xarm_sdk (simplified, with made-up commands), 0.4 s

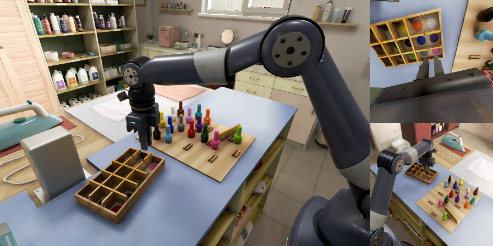R 611 174 114, 0 0 -100, 35 -94 0, 15. Base. Camera 205 499 492, 53 -68 -51, -78 -63 2
arm.set_servo_cartesian([611.3, 174.0, 114.3, -179.9, 0.1, 20.5])
arm.set_gripper_position(116)
base.move(0.0, 0.0, 0.0)

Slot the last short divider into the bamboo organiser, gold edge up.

arm.set_servo_cartesian([579.7, 75.7, 117.5, -179.8, 0.1, 37.4])
base.move(0.0, 0.2, 0.0)
